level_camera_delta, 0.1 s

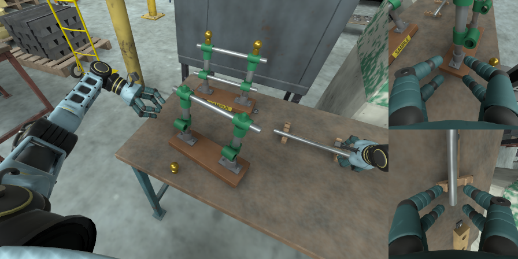R 541 535 361, 29 77 57, 35 -64 68, 31, tips 19 -23 131, 19 23 131, -19 24 131, -19 -23 131. L -136 453 505, 84 49 -22, -25 0 -97, 32, tips 18 24 131, 19 -24 131, -19 -24 131, -19 24 131. Base. Camera 610, 0 75 66, 100 0 0

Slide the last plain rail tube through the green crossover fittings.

R504511508500500500501t500500500i500500500m500500500r500500500 L500500500t500501500i500500500m500500500r500500500 B500500500
